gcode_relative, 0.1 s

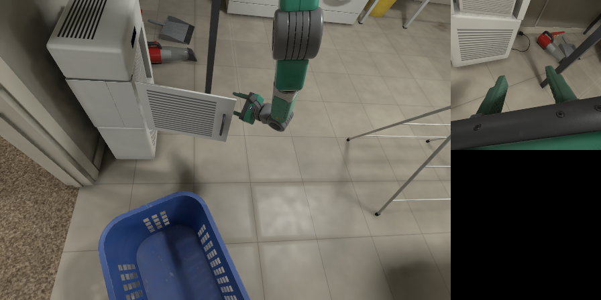R 37 88 428, 66 -64 -40, -37 -74 57, 60. Base. Camera 198 710 1128, -14 -49 -86, -99 6 13

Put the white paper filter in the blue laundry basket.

G91 G1 X14.7 Y-11.6 Z2.2 A-2.0 B1.3 C3.4 S59.8
